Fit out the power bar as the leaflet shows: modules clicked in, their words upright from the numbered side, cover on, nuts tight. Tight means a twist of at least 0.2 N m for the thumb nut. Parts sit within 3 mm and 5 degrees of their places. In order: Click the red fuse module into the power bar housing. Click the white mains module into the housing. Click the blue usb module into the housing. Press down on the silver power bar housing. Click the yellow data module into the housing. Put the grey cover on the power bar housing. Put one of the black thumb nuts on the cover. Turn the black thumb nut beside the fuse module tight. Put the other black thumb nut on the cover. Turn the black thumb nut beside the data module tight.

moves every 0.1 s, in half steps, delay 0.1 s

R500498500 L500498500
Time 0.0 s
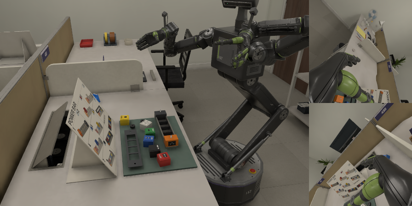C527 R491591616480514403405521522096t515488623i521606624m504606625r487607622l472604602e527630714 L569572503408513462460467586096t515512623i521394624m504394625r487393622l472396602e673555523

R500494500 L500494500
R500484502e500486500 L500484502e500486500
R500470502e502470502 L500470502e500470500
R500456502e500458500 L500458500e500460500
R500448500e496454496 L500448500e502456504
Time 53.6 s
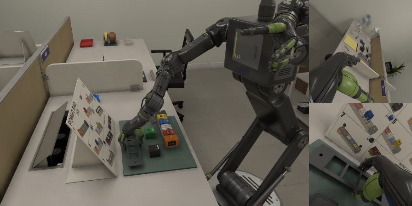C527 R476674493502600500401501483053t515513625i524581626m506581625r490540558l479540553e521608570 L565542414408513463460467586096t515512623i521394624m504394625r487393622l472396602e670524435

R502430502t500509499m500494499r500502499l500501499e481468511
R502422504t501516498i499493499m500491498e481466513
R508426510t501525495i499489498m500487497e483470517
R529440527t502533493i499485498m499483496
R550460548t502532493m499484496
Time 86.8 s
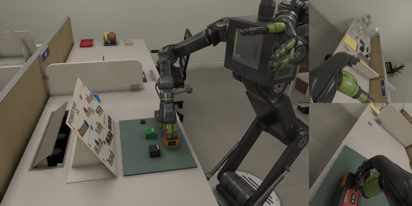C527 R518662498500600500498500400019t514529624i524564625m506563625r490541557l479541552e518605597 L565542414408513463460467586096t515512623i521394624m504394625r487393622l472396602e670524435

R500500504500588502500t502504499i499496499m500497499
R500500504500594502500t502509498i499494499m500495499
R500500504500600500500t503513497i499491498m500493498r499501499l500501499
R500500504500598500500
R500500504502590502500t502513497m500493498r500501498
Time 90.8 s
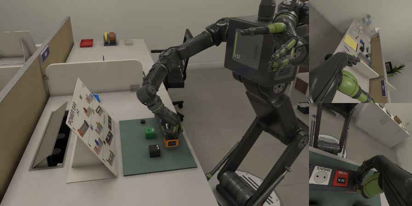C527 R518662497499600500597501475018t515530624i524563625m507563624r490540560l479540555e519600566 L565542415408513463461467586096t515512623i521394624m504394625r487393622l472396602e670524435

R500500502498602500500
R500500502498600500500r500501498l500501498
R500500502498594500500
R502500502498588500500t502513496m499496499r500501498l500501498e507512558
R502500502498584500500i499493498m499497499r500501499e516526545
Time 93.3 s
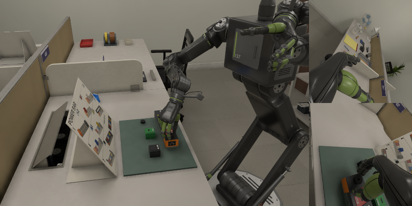C527 R518662498499600500452500412038t515520624i523573625m506573625r490541563l478540556e524617595 L565542415408513463460467586096t515512623i521394624m504394625r487393622l472396602e670524435

R500498502500414498500r500500502
R498496502500420500500r500499503
R498496502498424500500r500500501l501500501
R500496500500422498500r500499501
R502496500500420498500
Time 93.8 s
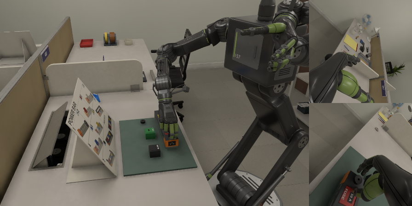C527 R518662498499600500528500404038t515520624i523573625m506573625r490541566l478540559e516603596 L565542414408513463460467586096t515512623i521394624m504394625r487393622l472396602e670524435

R502496500500416500500l500499501
R502498502500408500500
R502498500500400500500
R502498500500398500500
R502498502502406500500t500509500i500495500m500495500
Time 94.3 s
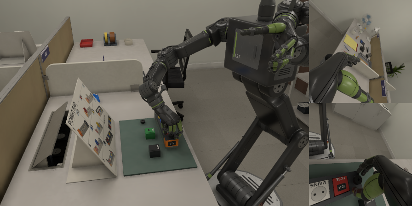C527 R518662497499600499591500459038t515520624i523573625m506573625r490540566l478539560e517602577 L565542414408513463460467586096t515512623i521394624m504394625r487393622l472396602e670524435

R502500504502424500500t500510500
R502502504502446502500t500504500m500495500e517482439
R500500504502474502500t500503500i500495500m500495500
Rt500498500i500495500m500495500
Rt500501500i500499500m500499500
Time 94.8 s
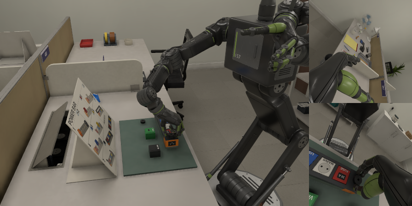C527 R519662497500600499600500508025t515527624i523567625m506566625r490540566l478539560e521598559 L565542414408513463460467586096t515512623i521394624m504394625r487393622l472396602e670524435

Rt501506499i500498499m500497499r500501499l501500499
R500498502500512500500t501513497i500496499m500495498r500500497l501500497
R500498502498544500500t502516496i499493498m500493497
R500500502498574500500r500500497
R500500504498590500500t502513497r500500497l501501497e479518595
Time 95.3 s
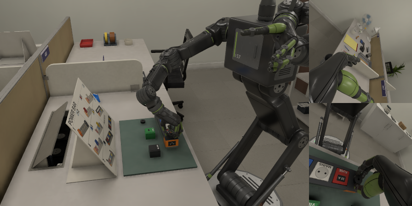C527 R518663497500600499599500486018t514530624i524564625m506563624r490540564l479539557e519599563 L565542414408513463460467586096t515512623i521394624m504394625r487393622l472396602e670524435

R502500504498598500500t503514496i499493498
R502500504498602500500r500500497
R500500502498598500500r500500497l500500498
R502498502498590500500l500500498e497494568
R504498504498584498500r500501497l500500498e507508554
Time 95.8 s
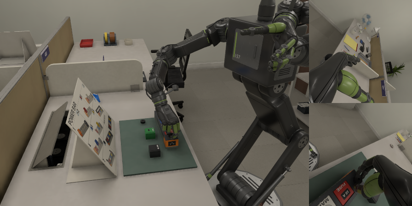C527 R518663497499600500549500413018t514530624i524564625m506563624r490540560l479540554e516603588 L565542415408513463460467586096t515512623i521394624m504394625r487393622l472396602e670525435

R502500502498580498500e518532541
R502500502500580500500
R502500504500582500500t504514496r500501499l500501499
R502500502498588500500
R502500502500594500500
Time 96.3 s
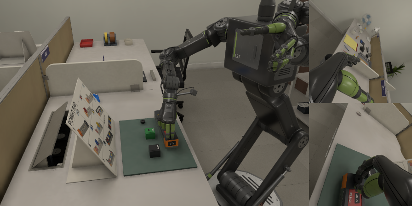C527 R518663498501600500475500403018t514531624i524564625m506563624r490541557l479540552e520609598 L565542415408513463460467586096t515512623i521394624m504394625r487393622l472396602e670525435

R502498502500600500500r499501499l500501499
R502500502500600502500
R502500502502594502500
R502498502502584500500
R500498502502568500500
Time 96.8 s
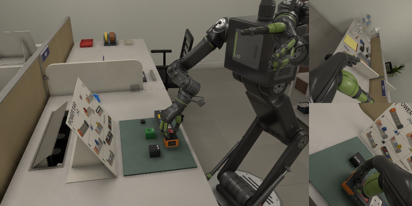C527 R519663498501600499409500459018t514530624i524564625m506563624r490542556l478542551e530624587 L565542414408513463460467586096t515512623i521394624m504394625r487393622l472396602e670524435

R500498502502550502500t503510498i499495499m500496499r500501500
R500498502502528502500t501503500i500499500m500499500
R500498502502506500500t500499500i500501500m500501500r500499500
R500496502502476500500t500497500i500504500m500503500r500499500e483486519
R500496502502444500500t500495500i500506500m500506500l500500501
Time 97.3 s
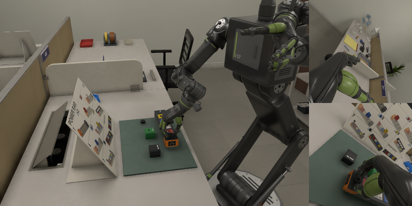C527 R519663498501600499401500485021t513529624i524565625m506564625r490542556l478542551e535628578 L565542414408513463460467586096t515512623i521394624m504394625r487393622l472396602e670524435

R498496502500416500500t501491500i500508500m500509500r500499502l500499501
R500498502500396500500t501493500i500505500r500499506l501498505
R500498504500386500500t501496500r500499505l500499503e453440572
R500498502500388500500l501499506
R498496502500402500500r500500502e457430528
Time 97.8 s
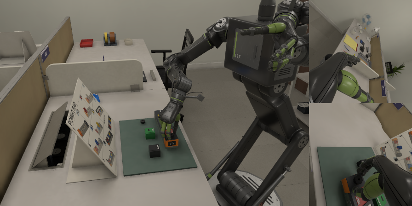C527 R518663498500600500449500414038t514520624i524573625m506573625r490540561l478540555e525617595 L565542415408513463460467586096t515512623i521394624m504394625r487393622l472396602e670524435

R500496500498416498500r500500502l501499504
R500496500498422498500r500500502l500500502
R500498502500422500500r500500502
R500498502500424500500r500500502l500500501
R500498500500422498500r500500502
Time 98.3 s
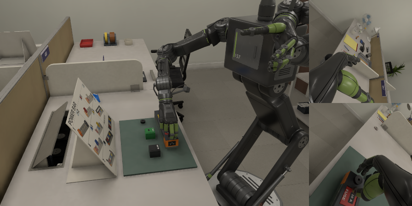C527 R518662498499600500525500403038t515520624i524573625m506573625r490540564l478539559e517603596 L565542414408513463460467586096t515512623i521394624m504394625r487393622l472396602e670524435

R500496500500412498500
R502496500500404500500
R502496500500396500500
R502498502500390500500t500505500i500496500m500496500
R502500502500406500500i500491500m500490500
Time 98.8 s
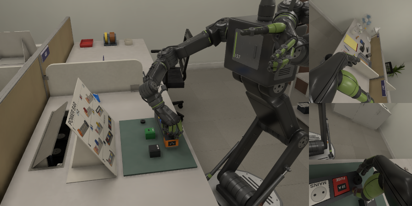C527 R518662497500600499591500459038t515520624i524573625m506573625r490540566l478539560e517602577 L565542414408513463460467586096t515512623i521394624m504394625r487393622l472396602e670524435

R502502502502428500500i500496500m500491501
R500500504502458502500t500504500i500496500m500496500
Rt500504500i500497500m500498500
hold
Rt501501500i499500500
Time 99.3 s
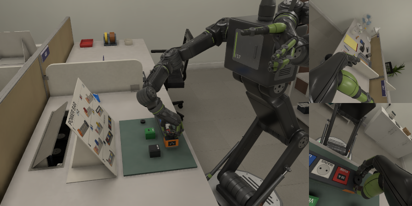C527 R519663497500600499600500503023t515527624i524565625m506565625r490540566l478539560e520599561 L565542414408513463460467586096t515512623i521394624m504394625r487393622l472396602e670524435

R502498502500504500500t501506498i499499499m500497499r500500499l500500499
R500500502500534500500t502512497i499496499m500494498r500500497l501500497e490502533
R500500504500572500500t502514496i499494499m500494498
R500500504500596500500t502514496i499493498m500494498r500500497
R500500504498608500500i499493498m500493498r500500497l501500497e485516611
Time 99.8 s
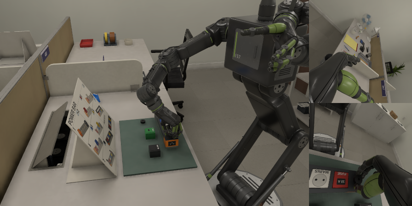C527 R518663497499600500594501467019t514529624i523564625m506562624r490540563l479539557e518600568 L565542414408513463461467586096t515512623i521394624m504394625r487393622l472396602e670524435

R502498504498604500500
R502498504498594500500r500500497
R502500504498588500500r500501497l500500498
R502500504498584500500e511518552
R502500504498580500500e520536539
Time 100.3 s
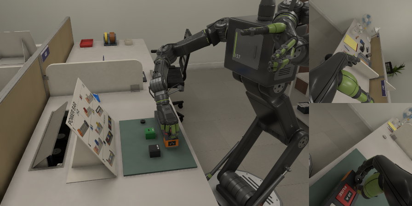C527 R518663497500600500531500405018t514530624i523564625m506562625r490540559l479539554e516602592 L565542414408513463460467586096t515512623i521394624m504394625r487393622l472396602e670524435

R502500504498580500500r500501498l500501498
R502500504500584500500
R502500504500586500500
R502500502500594502500t503513497i499493498m499492497r499501499l500501499
R502500502500606502500
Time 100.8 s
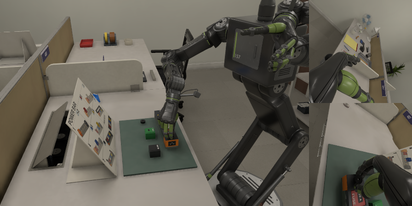C527 R518663498501600500455500411018t514530623i523564625m507562625r490541557l479540552e522613598 L565542414408513463460467586096t515512623i521394624m504394625r487393622l472396602e670525435

R502498504500608500500
R502498504500600500500t503512497i499494498m500494497r500501499l500501500
R502500502502582502500t502509498i499495499m500495498
R502500502502562502500t502508498i499496499m500496498e527518443
R502498504500538502500t501504499i500498499m500498499
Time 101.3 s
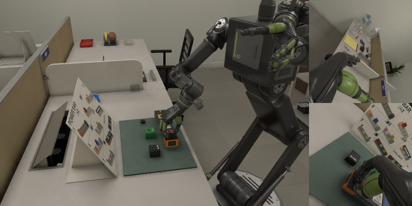C527 R518663498501600499403501478018t515529624i523564625m506562625r490543556l478542551e533627582 L565542414408513463460467586096t515512623i521394624m504394625r487393622l472396602e670524435

R502498502500518500500t500500499i500501500m500501500r500499500l500499500
R500498502502488500500t500498500i500502500m500502500
R500494502502456500500t500496500i500504500m500504500
R500494502500426500500t500492500i500509500m500511500r500500503l501500501e465472562
R500496502500400500500t500492500i500507500r500499504l501499505
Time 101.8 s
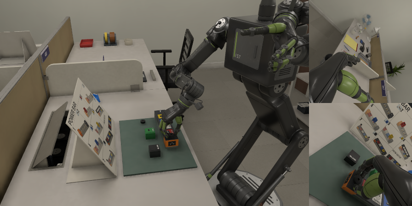C527 R519663498501600500406501467025t515526624i524567625m506565625r490542556l478541551e533627581 L565542414408513463460467586096t515512623i521394624m504394625r487393622l472396602e670524435

R500498502500388500500t500495500r500499507
R500498502498386500500m500502500l500499503e455438562
R500496500498396500500r500500503l501498503e454428538
R498496500498412498500r500500502l501499503
R498496500498420498500r500500502l501500503
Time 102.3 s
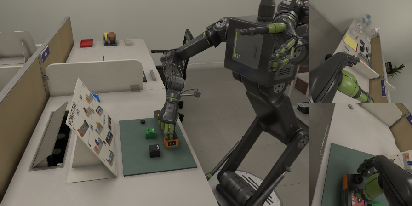C527 R519663498499600501476501403039t515520624i523573625m506574625r490541563l479539557e521612597 L565542415408513463460467586096t515512623i521394624m504394625r487393622l472396602e670524435

R498496502498422498500r500500502l500500502
R500496502498424498500r500500502
R502496500500424500500l500500501
R500498500500416500500
R502498500500406500500
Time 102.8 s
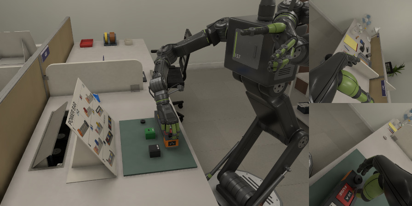C527 R518662498499600500548500412039t515520624i523573625m506574625r490541566l479539559e516603592 L565542415408513463460467586096t515512623i521394624m504394625r487393622l472396602e670524435

R502496500500398500500
R502496500500390500500
R502498502502398500500t500510500i500490500m500490500
R502500502502418500500t501504500i500499500m500499500l500500499
R502500504502446500500t500503500i500497500m500497500l501500500
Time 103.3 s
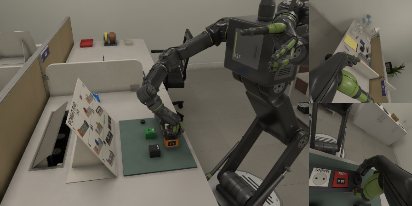C527 R518663497500600499599500487030t515524624i524569625m506569625r490541566l479539560e519601568 L565542414408513463460467586096t515512623i521394624m504394625r487393622l472396602e670524435

Rt500503500i500496500m500496500
R500500504500494502500t500503500i500496500m500496500
Ri500496500m500496500
R500498502t500501500i500499500m501500500
Rt501506499i500497499m500497499r500500499l500500499
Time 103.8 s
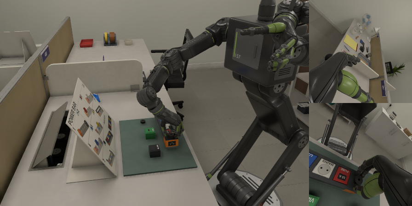C527 R519663497500600499600500504023t515527624i524565625m506566625r490541566l479539560e521600560 L565542415408513463460467586096t515512623i521394624m504394625r487393622l472396602e670524435

Rt501512497i499494498m500494498r500500497l500500497
R502498502500514500500t501515496i499493498m500493498e493496512
R502496502500540500500t501512497i499495499m500496499r500500497l501500497
R502496502500566500500t501512497i499494499m500496499r500500497l501501497
R500498502498588500500
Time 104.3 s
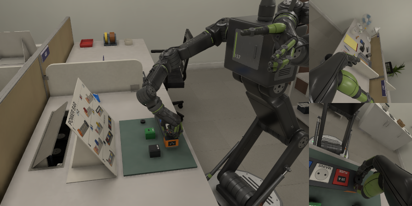C527 R518663497499600500599501483019t515529624i524564625m506563624r490540563l479539556e519600564 L565542414408513463460467586096t515512623i521394624m504394625r487393622l472396602e670524435

R500498502498600500500r500500497l500500498e487516601
R500498502498604500500r500500497l500500498
R500498502498600500500t502513496l500500498
R502498502498592500500t502512496r500501497l500501498
R502498502498584498500t502511497e517530551
